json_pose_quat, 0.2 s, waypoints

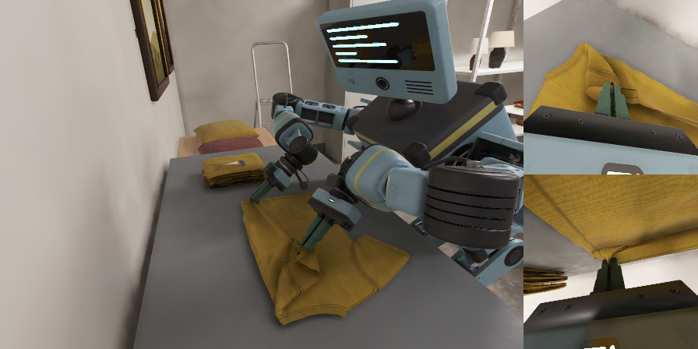R 556 -114 40, 77 2 -64, -2 100 0, 3. L 490 190 68, 72 28 -63, 36 -93 0, 5. Base. Camera 675 707 483, -16 -90 -41, -98 20 -6
{"right": {"position": [0.556, -0.114, 0.040], "rotation": [0.423, -0.007, 0.906, 0.006], "gripper": 0.003}, "left": {"position": [0.490, 0.190, 0.068], "rotation": [0.080, -0.887, -0.166, -0.424], "gripper": 0.005}, "base": [0.000, 0.000, 0.000]}

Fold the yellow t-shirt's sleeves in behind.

{"right": {"position": [0.562, -0.113, 0.049], "rotation": [0.424, -0.007, 0.906, 0.006], "gripper": 0.000}, "left": {"position": [0.507, 0.195, 0.092], "rotation": [0.074, -0.889, -0.154, -0.425], "gripper": 0.006}}
